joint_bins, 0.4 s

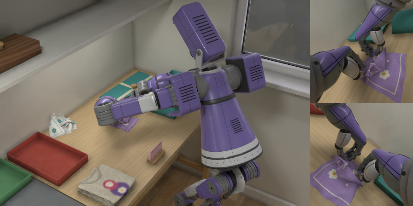R joints 90 -9 -89 56 46 -43 38, 540 225 17, -3 9 -100, 77 63 4, 11, tips 15 33 125, 21 59 126, 4 61 125, -13 61 121. L joints 84 68 -86 98 58 -29 34, 518 295 17, -1 -11 -99, -98 21 -1, 12, tips 15 -32 124, 21 -60 125, 4 -59 125, -13 -57 122. Torso joints 424. Base. Camera -1077 965 1281, 72 -42 -55, -51 -86 0

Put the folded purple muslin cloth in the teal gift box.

128 130 128 131 126 127 130 0 127 133 128 128 122 127 128 124 128 128 123 128 127 130 128 130 126 128 130 0 128 123 128 128 133 128 128 133 128 128 134 127 128 128 128 128
